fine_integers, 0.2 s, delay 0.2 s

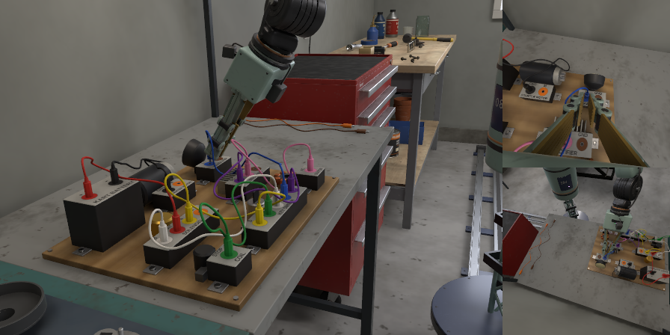R 901 51 89, 43 -34 -83, -60 -80 1, 11. Base. Camera 1008 1030 397, -17 -92 -34, -98 20 -5
90109,5146,8875,26865,-8947,8047,1126,0,0,0

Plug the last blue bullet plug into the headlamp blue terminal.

90253,5074,8100,26833,-8935,8106,0,-4,-10,-3
